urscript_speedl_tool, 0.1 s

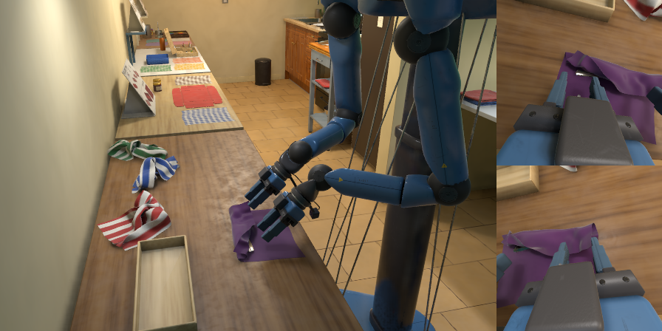R -3 675 1180, -71 69 -15, -20 0 98, 45. L 36 675 1001, -71 69 -14, -20 0 98, 45. Base. Camera 1540, -1 42 91, 100 2 0

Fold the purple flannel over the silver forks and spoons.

speedl(in_tool([-0.047, 0.004, -0.052, -0.07, -0.52, 0.03]), a=5) # right
rq_move(133) # right
speedl(in_tool([-0.042, 0.002, -0.046, -0.02, -0.51, -0.02]), a=5) # left
rq_move(133) # left
set_base([0.000, 0.000, 0.00])
